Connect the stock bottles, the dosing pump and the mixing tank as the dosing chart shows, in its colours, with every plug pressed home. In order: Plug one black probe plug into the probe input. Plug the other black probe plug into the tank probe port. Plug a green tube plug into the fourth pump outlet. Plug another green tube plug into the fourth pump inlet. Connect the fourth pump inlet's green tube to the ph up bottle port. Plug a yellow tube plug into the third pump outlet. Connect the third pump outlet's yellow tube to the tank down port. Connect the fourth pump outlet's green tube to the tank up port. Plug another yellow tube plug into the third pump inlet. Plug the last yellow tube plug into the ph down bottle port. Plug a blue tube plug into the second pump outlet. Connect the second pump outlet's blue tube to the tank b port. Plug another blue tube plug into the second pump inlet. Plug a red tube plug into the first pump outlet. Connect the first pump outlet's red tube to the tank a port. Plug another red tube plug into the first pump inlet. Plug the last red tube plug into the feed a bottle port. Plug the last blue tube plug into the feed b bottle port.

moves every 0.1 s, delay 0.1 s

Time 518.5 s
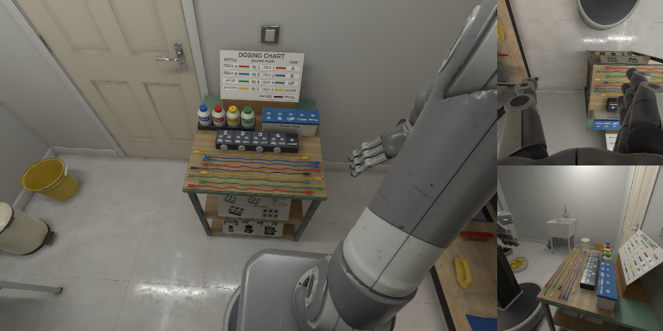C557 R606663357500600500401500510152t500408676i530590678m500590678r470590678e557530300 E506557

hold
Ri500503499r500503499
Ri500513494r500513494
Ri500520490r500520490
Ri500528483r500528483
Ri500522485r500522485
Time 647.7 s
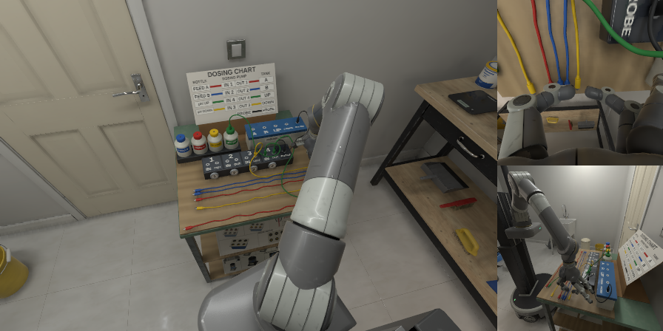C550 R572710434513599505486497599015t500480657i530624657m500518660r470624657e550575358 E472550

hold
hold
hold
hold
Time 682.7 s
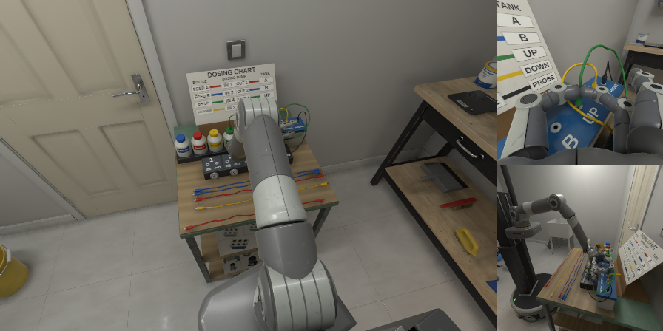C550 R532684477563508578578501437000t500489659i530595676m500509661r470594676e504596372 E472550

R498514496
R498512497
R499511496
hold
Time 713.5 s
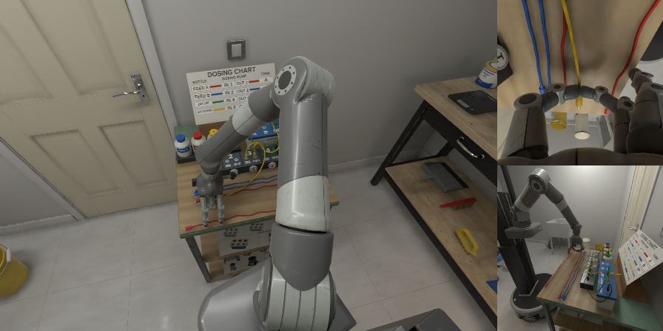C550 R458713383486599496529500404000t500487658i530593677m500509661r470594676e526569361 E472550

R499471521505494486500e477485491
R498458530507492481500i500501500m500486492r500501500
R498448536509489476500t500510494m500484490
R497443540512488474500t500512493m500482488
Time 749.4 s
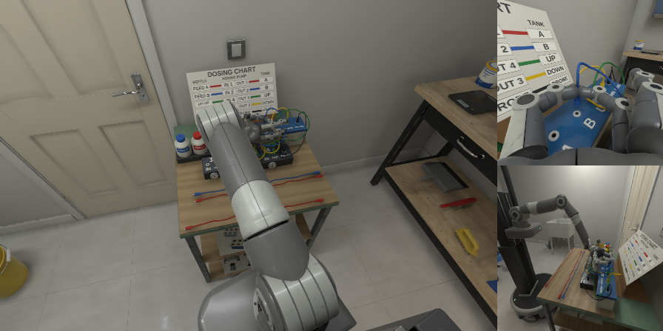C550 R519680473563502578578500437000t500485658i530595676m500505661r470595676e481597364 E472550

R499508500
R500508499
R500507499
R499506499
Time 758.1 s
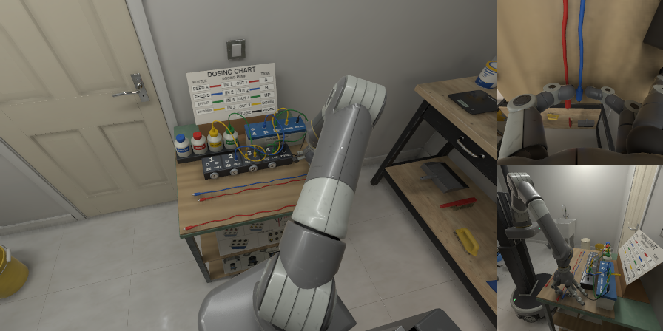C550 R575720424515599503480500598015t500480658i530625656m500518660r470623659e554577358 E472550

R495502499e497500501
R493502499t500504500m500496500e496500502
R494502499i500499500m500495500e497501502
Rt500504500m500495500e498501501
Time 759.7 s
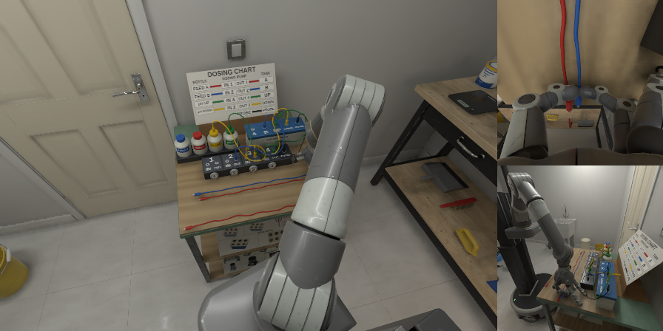C550 R573720424514599504481498598000t500486658i530620661m500508660r470608670e553577358 E472550

hold
hold
hold
hold
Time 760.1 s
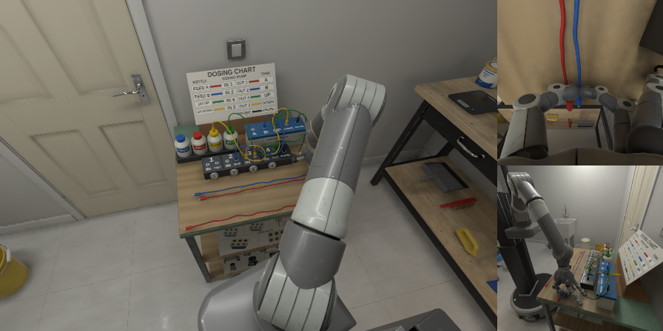C550 R573720424514599505481498598000t500487658i530617663m500508660r470609670e553576358 E472550

hold
hold
hold
R500501498
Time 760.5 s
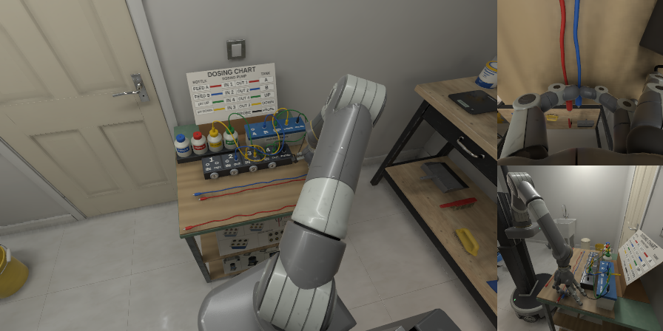C550 R573720424514599505481498598000t500487658i530617663m500508660r470609670e553576358 E472550

R500497498
R500491498i500492506m500475482r500499501
R504487500i500493505
R509486502
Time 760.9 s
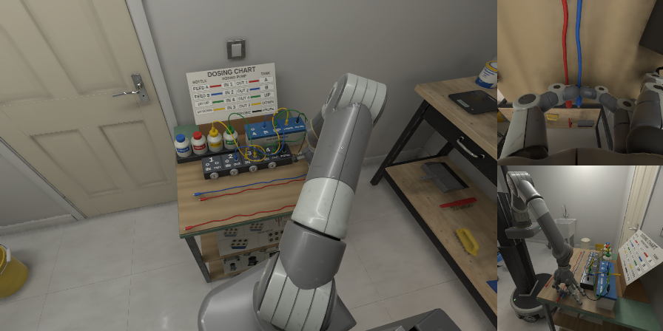C550 R573717424515599504481499598000t500487658i530610669m500508660r470608670e553574357 E472550

R513490503
R513495503
R508498502
R504499501
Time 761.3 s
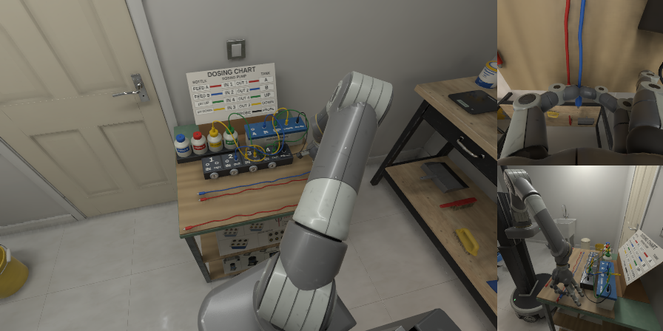C550 R578714425515599503480500598000t500487658i530608670m500508660r470606672e555574355 E472550

R502499500500500499500
hold
hold
R500500500
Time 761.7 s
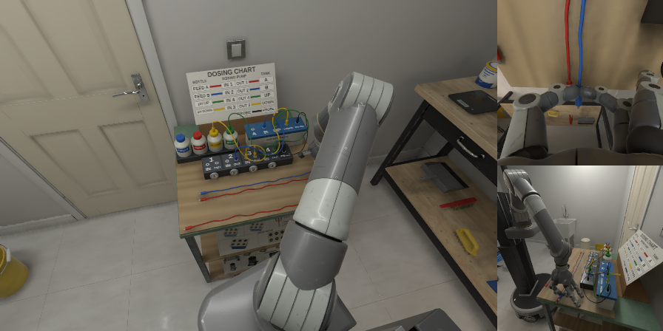C550 R579713425516599503480500598000t500487658i530608670m500508660r470606672e555574356 E472550

hold
R498497500500502500500
R495492500500504500500
R488480501500510500500
R481469502500517500500
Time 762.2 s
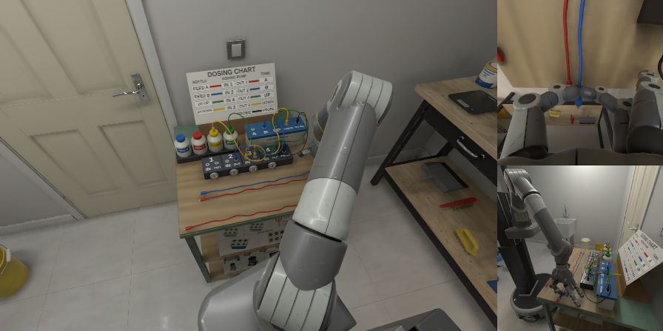C550 R578712425516599502483500599000t500487658i530608670m500508660r470606672e554573355 E472550

R472458504500523500500e478477494
R466453504499529501500
R464453504499532501500
R462458504500533502500
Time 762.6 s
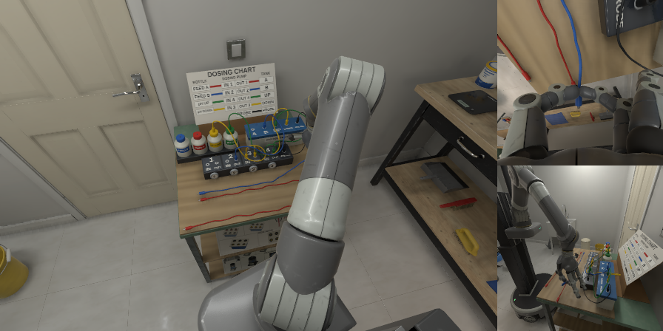C550 R567695426515599497518500598000t500487658i530608670m500508660r470606672e545563353 E472550

R462471504503532506500
R464483503506532510500
R465493501511533514500
R464498501515533516500
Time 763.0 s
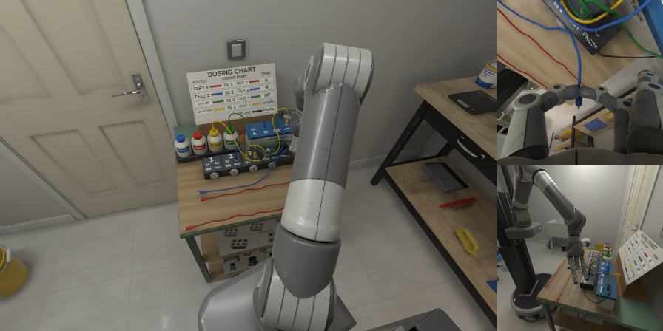C550 R548681428502600499567499574000t500487658i530608670m500508660r470606672e537554347 E472550

R466500500518531514500
R467500501519529511500
R468501500519527509500
R469501500520526506500
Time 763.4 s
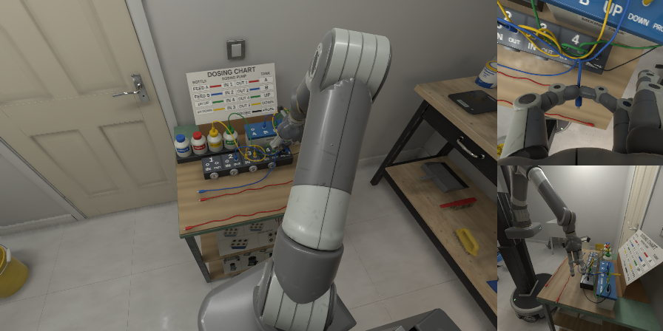C550 R535681429490597524592499540000t500487658i530608671m500508660r470606672e536547341 E472550

R471501500519525504500
R472501500518522502500
R475501500516520500500e463498501
R476501501516520499500e462502504
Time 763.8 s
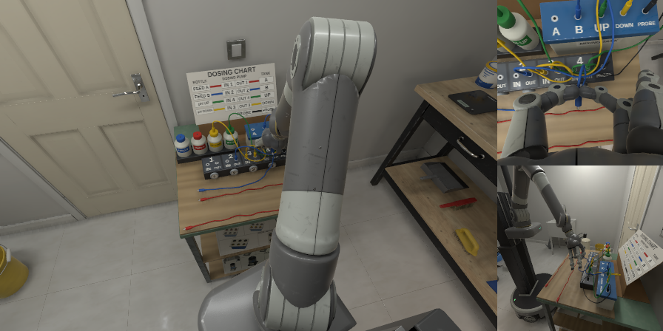C550 R522681430498586552600500503000t500487658i530608671m500508660r470606672e525542337 E472550

R477502501515520497500e458507507
R477502500514519496500e452511508
R476502500514519495500e450515508
R474502502515519494500e448521509
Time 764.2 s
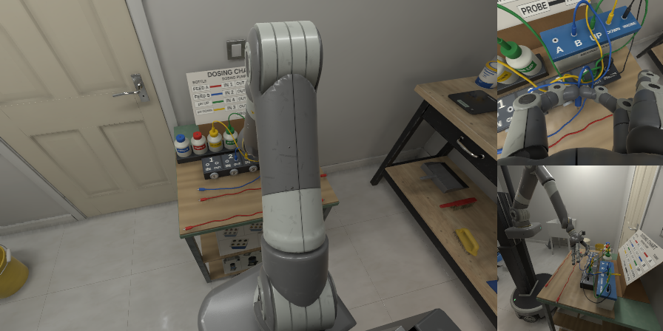C550 R512681431518572567596501474000t500487658i530608671m500507660r470606672e508544339 E472550

R470502502517519491500
R466503502519518489500
R462504502520513487500
R461504502520508485500
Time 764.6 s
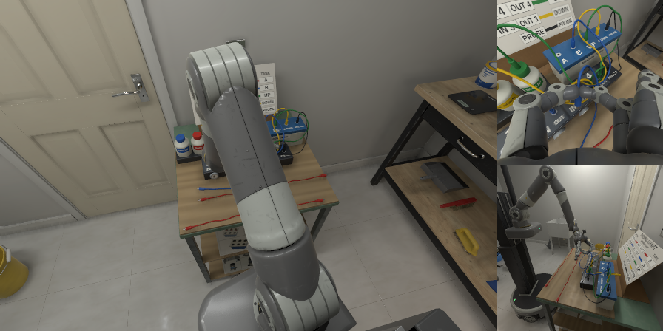C550 R500681432544552574586501448000t500487658i530608671m500507660r470606672e484556343 E472550

R461503502520504485500
R462504502520501485500e441559490
R467505502518500487500e449559487
R472508502515499489500e462554489
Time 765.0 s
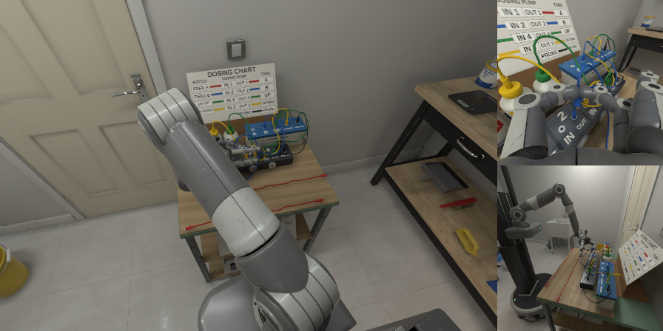C550 R484682434557519580581500442000t500487658i530608671m500507660r470606672e458578342 E472550

R482515501511499492500e476547495
R491523500506500495500
R496524501
R499521500501499499500
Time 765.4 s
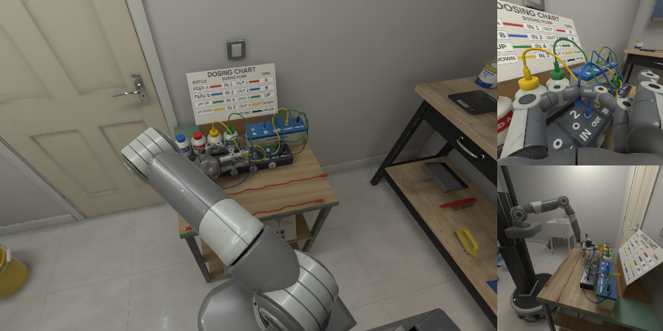C550 R476689434558498581581500442000t500487658i530608671m500507660r470606672e446601339 E472550

R500513500
R500506500
hold
hold
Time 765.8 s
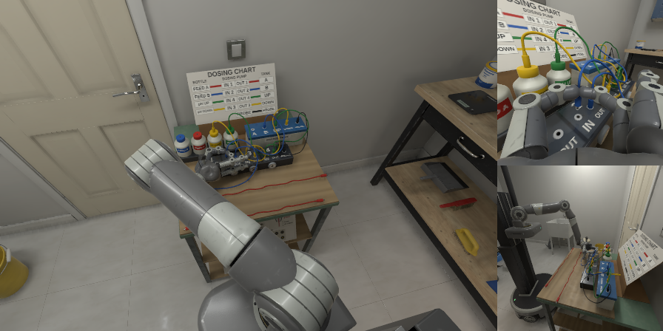C550 R475694434558497582582500442000t500487658i530608671m500507660r470606672e445605340 E472550

hold
hold
hold
hold
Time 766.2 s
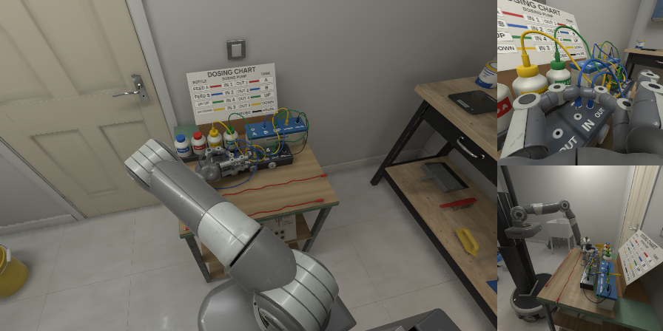C550 R475694434558498582582500442000t500487658i530608671m500507660r470606672e445605340 E472550

hold
R501501500
R501502499500500501500
R501504499
R500506500
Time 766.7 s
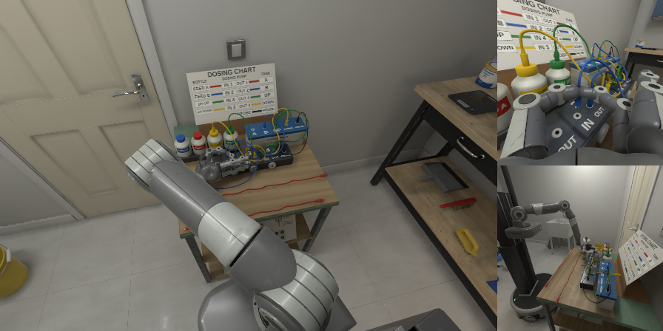C550 R476695434558498582582500442000t500487658i530608671m500507660r470606672e445605340 E472550

R500508500
R500507500
R500506500499500500500
R500506500
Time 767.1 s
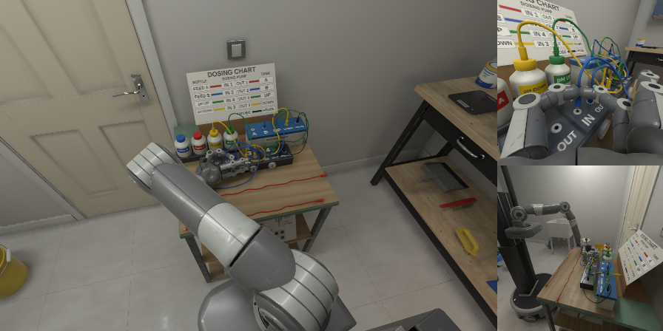C550 R476698434558498582582500442000t500487658i530608671m500507660r470606672e445608340 E472550

R501506500
R500505499
hold
R499503498
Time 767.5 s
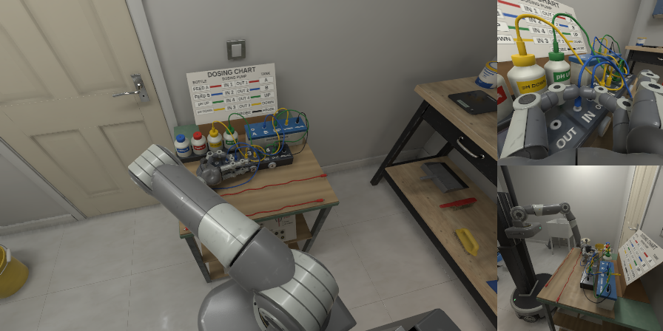C550 R476700434558499582582500442000t500487658i530608671m500507660r470606672e445610340 E472550

R497503496499500501500
R496504493
R496505494499500501500
R497506496t500517489m500475482
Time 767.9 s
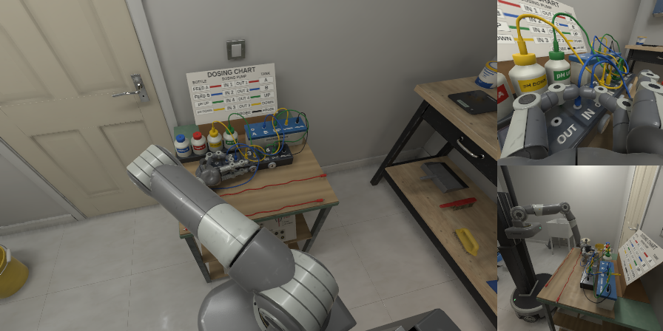C550 R475700433558499582582500442000t500487659i530608671m500507661r470606672e444610340 E472550

R497508496
R496509496
R496507496
R496507495t500518488m500474481
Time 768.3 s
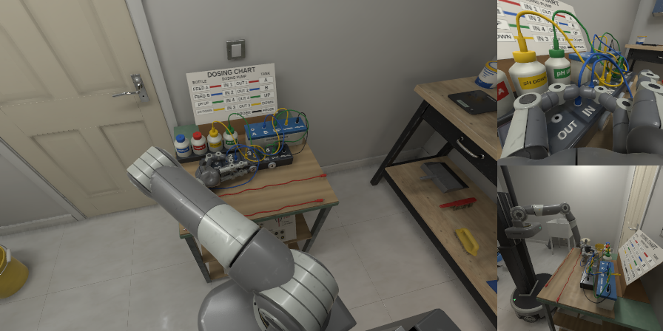C550 R474702433558499582582501442000t500487659i530608671m500507661r470606672e444611340 E472550

hold
hold
R498505497m500473479
R498503497
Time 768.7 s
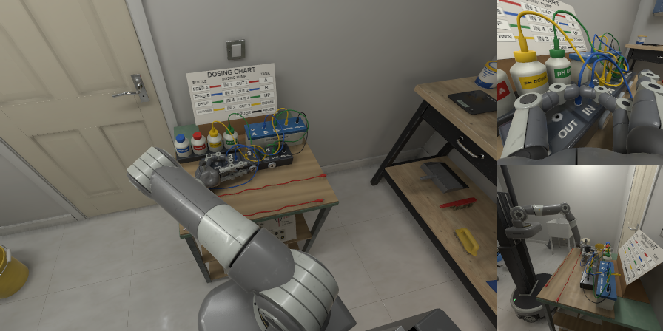C550 R474702433558499582582501442000t500488660i530608671m500508662r470606672e444611340 E472550

R498502497
R499502498e502498502
hold
hold
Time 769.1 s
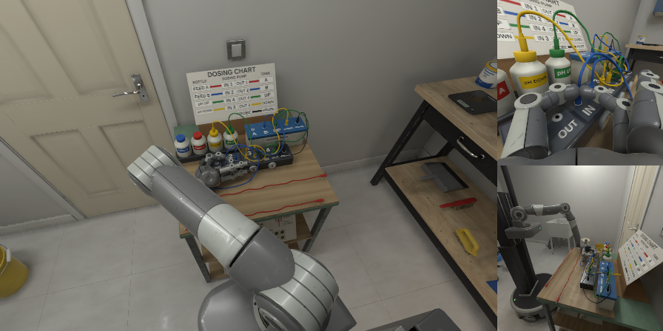C550 R474701433558500582582500442000t500488660i530608671m500507662r470606672e444610340 E472550

Rm500473480r500503498
Rt500512490i500505497m500481485r500505496
R499501498t500501496i500512491m500497494r500514490
R499501497t500493499i500510492m500509498
R498501496t500492499m500511498
R496500495t500492499i500505496m500512500r500505496
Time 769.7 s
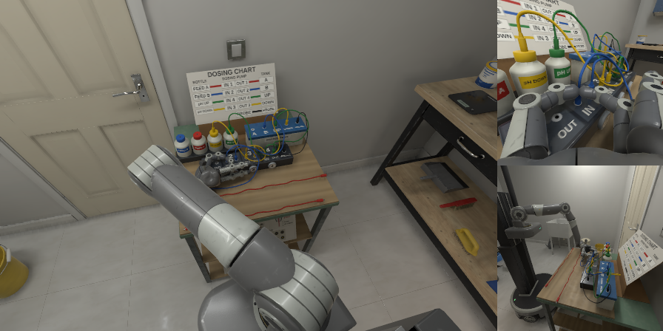C550 R474702432558500582582500442000t500485659i530615665m500509660r470614666e445610340 E472550

R493498491t500494499i500506495m500506501r500505496
R490495486t500498499m500501500r500505496
R488494483499501501500t500501500i500505496
R488495483497502502500i500505496m500499500r500505495
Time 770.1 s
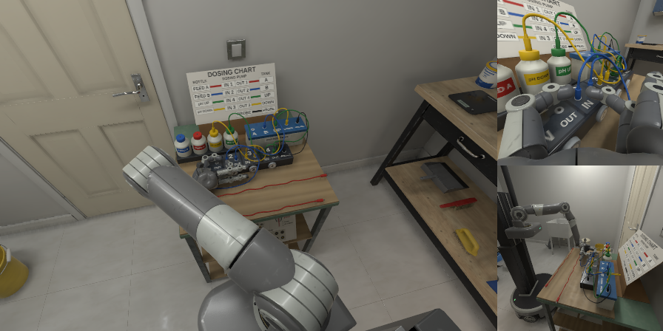C550 R471701428557500582582500443017t500478658i530617664m500519660r470620662e443608337 E472550

R490497484493504505500i500505496
R491497485489506509500i500505495r500504496
R491496484484509513500e521457511
R491497483480511516500i500504496e531450515
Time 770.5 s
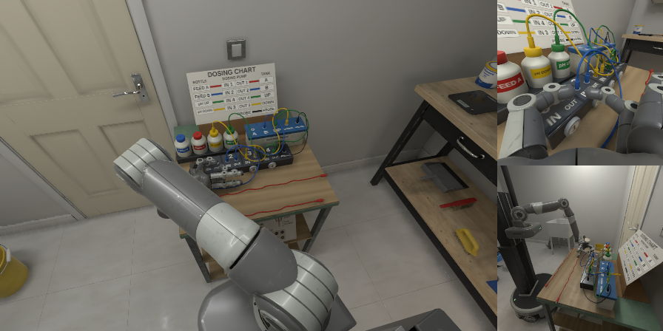C550 R467699421561513578579501438015t500480658i530622660m500518660r470620661e444598336 E472550

R491496483479511519500e536451515
R490496483480512521500i500505496r500505496e539456515
R490497482480512522500i500505496
R491498482481512522500
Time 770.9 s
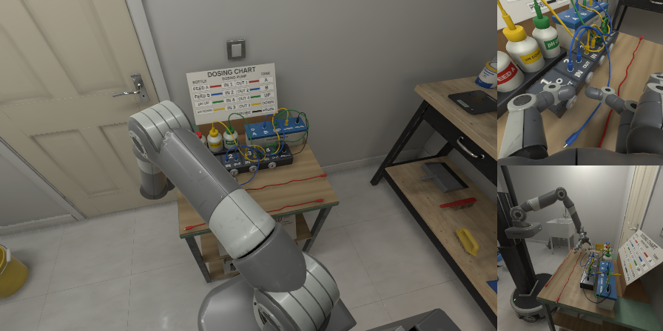C550 R462699412563551558567501426015t500480658i530622660m500518660r470622660e458578342 E472550

R492497483482512523500i500501499r500501499
R492497483482512525500i500501499
R493498482483511526500
R493499482485511526500
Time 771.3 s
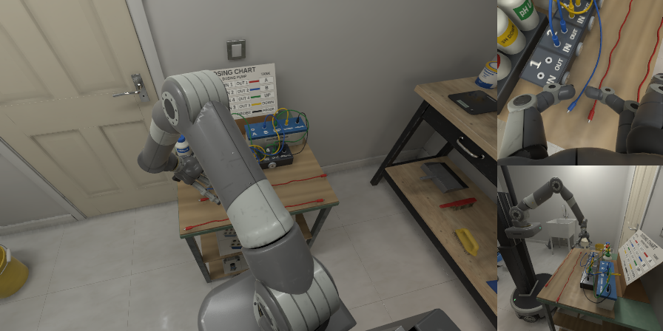C550 R457698402544586527551500414015t500480658i530624658m500518660r470625656e482563348 E472550

R493499482486512526500
R493499482487512527500
R494500483489511526500
R495502485491510524500e556502511
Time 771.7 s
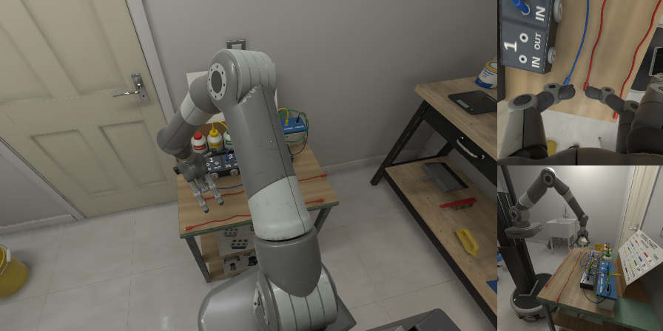C550 R453698395515599507538501407015t500480658i530624658m500518660r470625656e498558350 E472550

R496508488493508519500e549511514
R499515492495505513500e538518516
R499521496497502507500e524522517
R500524498498501503500e513523516
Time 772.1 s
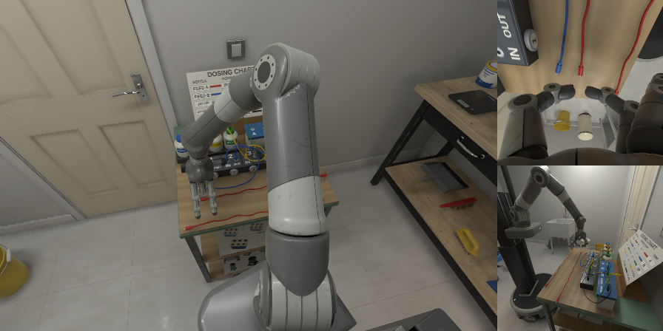C550 R451702389487599497526500403015t500480658i530624658m500518660r470625656e518563357 E472550

R500519500e505516511
R500512500
R500506499
hold
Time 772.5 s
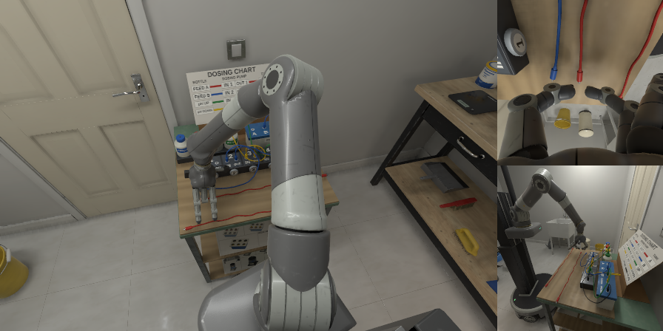C550 R450710389485599495526499403015t500480658i530624658m500518660r470625656e519568360 E472550

hold
hold
hold
R502501501
R504503501
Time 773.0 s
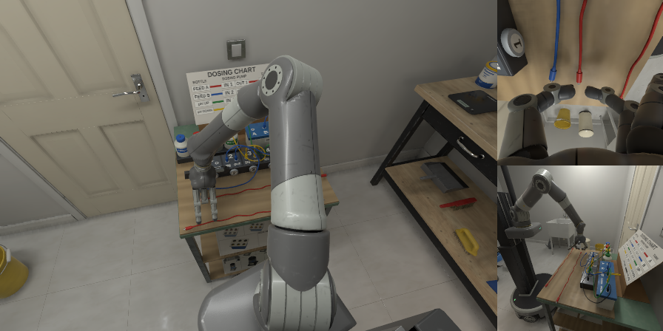C550 R451710389485599496526499403015t500480658i530624658m500518660r470625656e519568360 E472550

R507508502501501501500
R508513502
R508516502
R506517502
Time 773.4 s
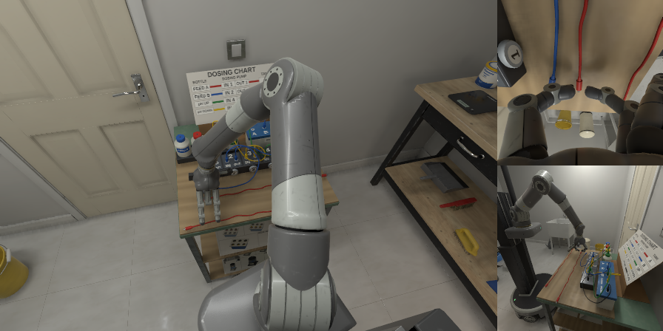C550 R454714390484599496525500403015t500480658i530624658m500518660r470625656e520570361 E472550

R503514501
R501510500t500504500i500501499m500496500
R501506500t500505500m500495500
Rt500505500
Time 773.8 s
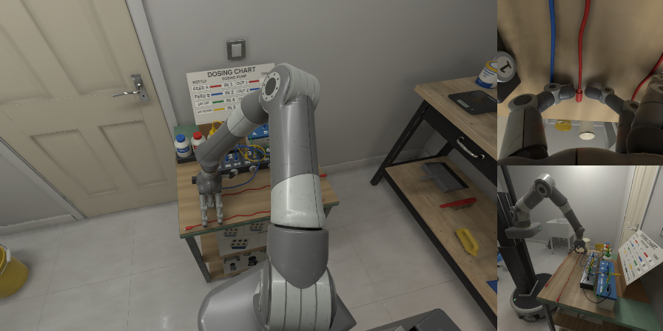C550 R455720390484599496525500403010t500482658i530623659m500516660r470625656e520574364 E472550

R500500500t500504500m500495500
Rt500504500m500495500
Rt500504500m500495500
R500501500t500504499m500495500
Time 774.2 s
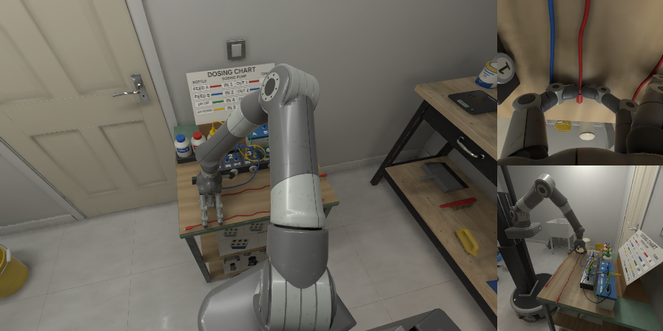C550 R455720390484599496525500403001t500486658i530623659m500511660r470625656e520574364 E472550

Rt500500499m500499499
Rt500506496i500499500m500490494r500497503
Rt500512493i500496503m500481488r500493506
Rt500516490i500492506m500475483r500493506
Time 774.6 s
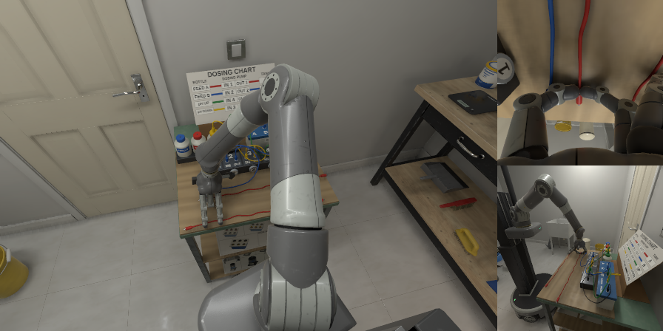C550 R455720390485599496525500403000t500487658i530621660m500509660r470623659e520574364 E472550

Ri500491507m500476483r500492506
Ri500490508m500475483r500492506
Rt500516490i500490507r500492506
Ri500490507r500492505
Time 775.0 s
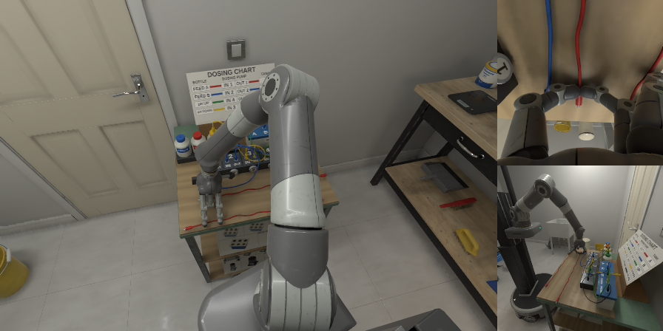C550 R455720389485599495525499403000t500488658i530618663m500509661r470613666e520574364 E472550

Rt500516489m500475482r500492505
Ri500491507r500492505
Rt500516489r500492505
Rr500492505
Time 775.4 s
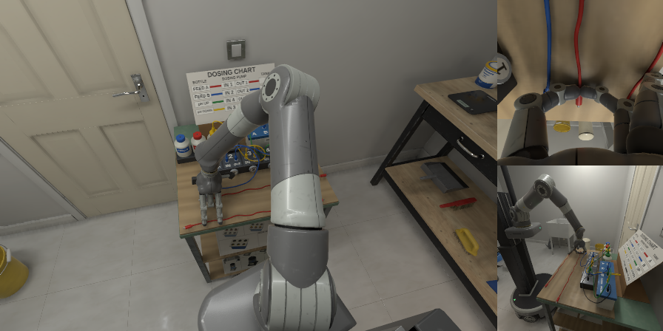C550 R455720389485599494525498403000t500488658i530616664m500509661r470608670e520575364 E472550

R499501503
R499499503
R498494503r500494503
R496489502
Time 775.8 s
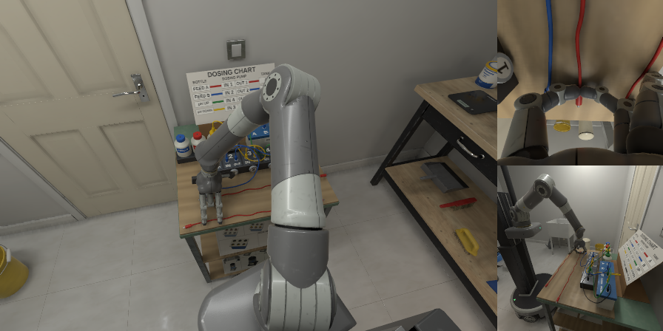C550 R455719390485599495525499403000t500488658i530612667m500509661r470603673e521574363 E472550

R489487498r500497502
R480487495i500498501r500496502
R473492492
R469497492r500499500
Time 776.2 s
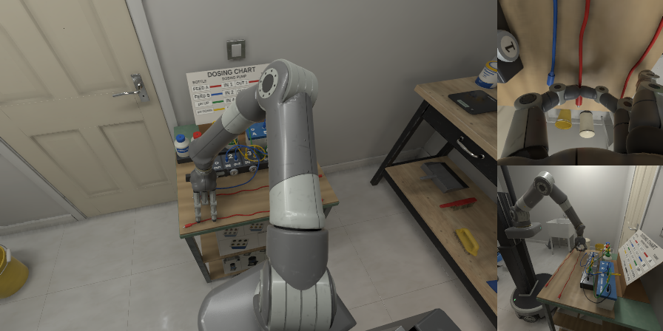C550 R447714388484599496525500403000t500488658i530607671m500509661r470598675e516570362 E472550

R469499492i500497501r500499500
R472499493i500496502r500498500
R481500495i500495503r500497501
R490500498i500494503
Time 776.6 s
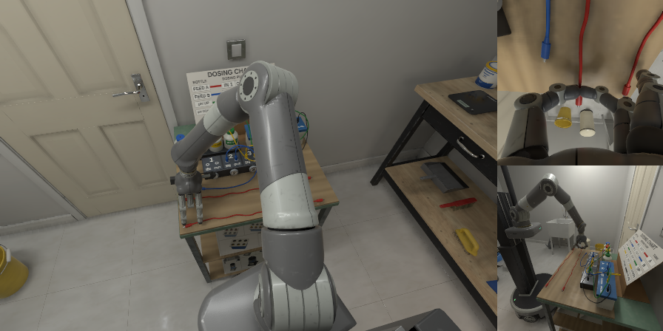C550 R436713385484599496525500403000t500488658i530604672m500509661r470596676e508571362 E472550

R496500499
hold
Ri500497501
Ri500497501
hold
R501496501500500499500
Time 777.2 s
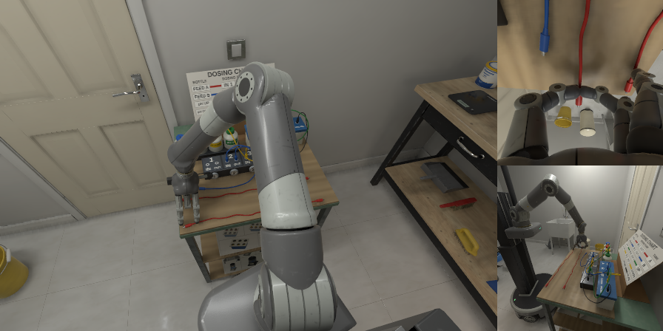C550 R434714385484599497525501403000t500488658i530597675m500509661r470595676e506572361 E472550

R502491503501499496500
R504480508503497491500
R506469513504495486500
R509461519506493480500
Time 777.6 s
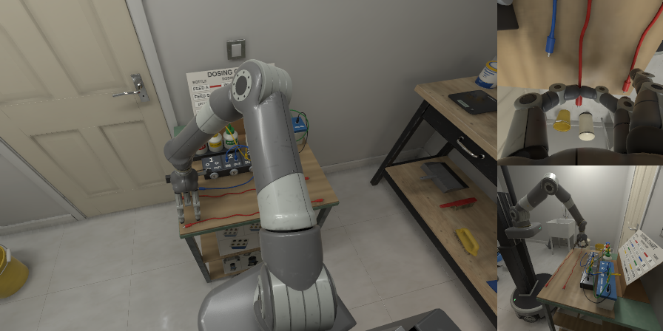C550 R436709386491600498527501404000t500488658i530596676m500509661r470595676e504568359 E472550

R512460523509491475500
R512465525511490473500
R513474526512490472500
R514486526513490472500
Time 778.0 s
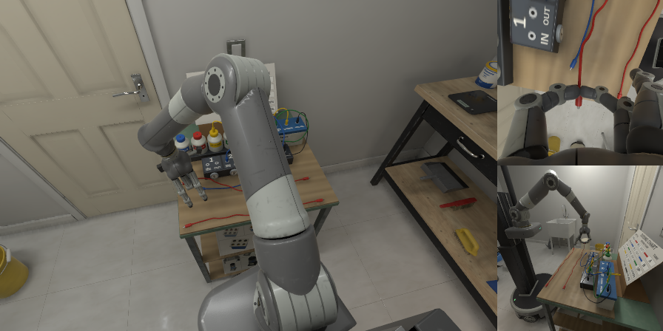C550 R441693396523597511539501408000t500488658i530596676m500509661r470595676e491562351 E472550

R514496526515490473500
R514501526516490474500
R515502525517490474500
R515503525519489475500e462531493
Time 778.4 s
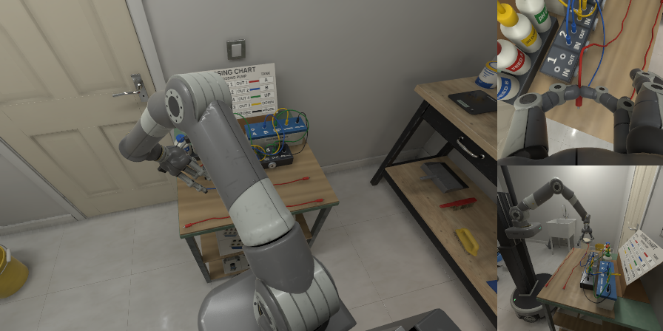C550 R450689410558573538555500416000t500488658i530596676m500509661r470595676e468572346 E472550

R515503525519489476500
R516503526520489477500
R517504526521489477500
R516504524521489479500
